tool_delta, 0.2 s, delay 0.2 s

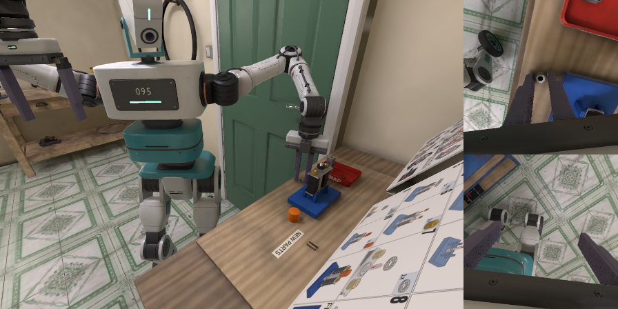R -446 151 504, 0 100 0, -100 0 6, 128. L 240 437 623, 0 100 0, 89 0 -46, 22. Camera 1309, -1 48 88, 100 2 0

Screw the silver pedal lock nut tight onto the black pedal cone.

R500500500 L500500505500500500478
